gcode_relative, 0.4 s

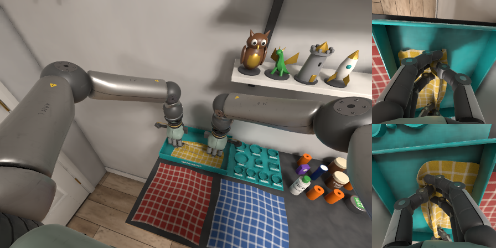R 606 39 38, 12 2 -99, -99 0 -12, 0, tips 0 -9 145, 23 -8 143, 0 7 149, -23 -4 144. L 602 218 41, 12 -1 -99, 99 0 12, 0, tips 0 5 145, 23 6 143, 0 -10 150, -23 4 144. Base. Camera 135 27 650, 69 22 -69, 31 -95 0

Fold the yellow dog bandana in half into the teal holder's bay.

T1 G91 G1 X7.2 Y-1.7 Z15.3 A1.4 B-8.8 C-0.4 S0.0
T2 G91 G1 X8.0 Y0.3 Z14.2 A-1.2 B-8.6 C-0.1 S0.0
